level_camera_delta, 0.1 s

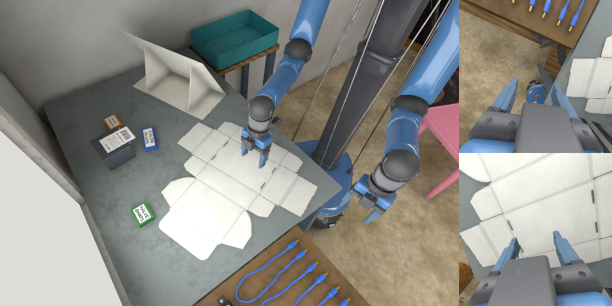R 83 789 548, -4 99 -12, -72 5 69, 71. L 375 747 328, -11 99 -8, -73 -3 68, 70. Base. Camera 1720, 0 81 59, 100 0 0

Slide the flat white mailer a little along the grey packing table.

R473504502495498502493 L451510522498497505494 B500500500
